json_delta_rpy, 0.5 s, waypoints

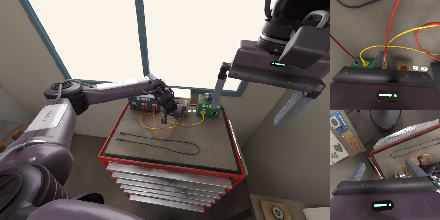R 375 -32 407, 0 0 -100, 0 100 0, 110. L 604 169 64, 35 -29 -89, 8 96 -28, 11. Base. Camera 131 37 589, 66 31 -69, 42 -91 0

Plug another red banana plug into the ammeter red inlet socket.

{"right": {"position": {"x": 0.2, "y": 0.0, "z": -0.4}, "rotation": {"roll": 0.0, "pitch": 0.1, "yaw": 0.0}}, "left": {"position": {"x": 31.3, "y": 50.5, "z": -14.2}, "rotation": {"roll": -3.9, "pitch": 0.6, "yaw": 21.5}, "grip": 0.00}, "base": {"forward": -0.1, "left": 0.0, "turn_left": 0.0}}
